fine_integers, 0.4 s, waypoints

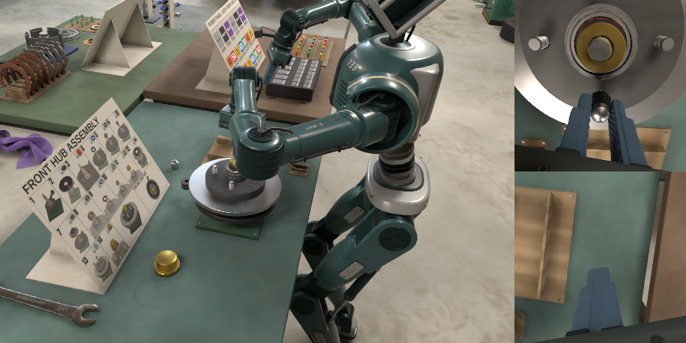R 394 -246 197, 31 12 -94, 34 -94 0, 0. L 369 170 168, -1 1 -100, 99 -17 -1, 18. Base. Camera 126 1195 845, 15 -81 -57, -97 -23 6
39353,-24576,19727,-29917,-5276,-5136,0,36884,16981,16844,-23970,-20153,38,1802,0,0,0

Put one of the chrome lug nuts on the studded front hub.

39354,-24573,19728,-29907,-5247,-5117,23,36877,16978,15961,-23967,-20147,43,0,7,-3,0
